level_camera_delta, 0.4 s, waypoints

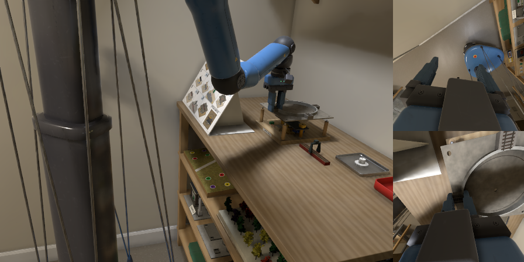R 309 395 1179, 0 100 0, 96 0 29, 25. L -478 394 1319, 0 100 0, 92 0 -40, 94. Base. Camera 1367, 1 39 92, 100 -4 0

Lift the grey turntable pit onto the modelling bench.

R467499413500500500475 L500500499500500500500 B500500500
